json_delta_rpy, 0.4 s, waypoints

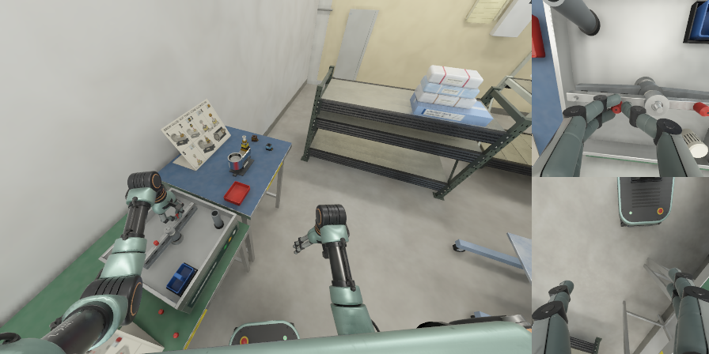R 395 -214 954, 0 0 -100, 0 100 0, 126, tips 0 -75 146, 12 74 147, -12 74 147. L 552 344 990, 7 -4 -100, -88 47 -8, 3, tips 0 9 145, 12 -8 146, -12 -14 146. Base. Camera 132 -4 1661, 67 -5 -74, -7 -100 0

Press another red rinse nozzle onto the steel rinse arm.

{"right": {"position": {"x": 0.3, "y": -0.1, "z": -0.2}}, "left": {"position": {"x": 2.5, "y": -1.9, "z": -6.4}, "rotation": {"roll": -0.3, "pitch": -0.1, "yaw": 0.3}, "grip": 0.00, "thumb": {"thumb_x": 0.0, "thumb_y": -7.0, "thumb_z": -3.0}, "index": {"index_x": 0.0, "index_y": 0.9, "index_z": -0.3}, "middle": {"middle_x": 0.0, "middle_y": 10.0, "middle_z": -4.0}}, "base": {"forward": 0.0, "left": 0.2, "turn_left": 0.0}}
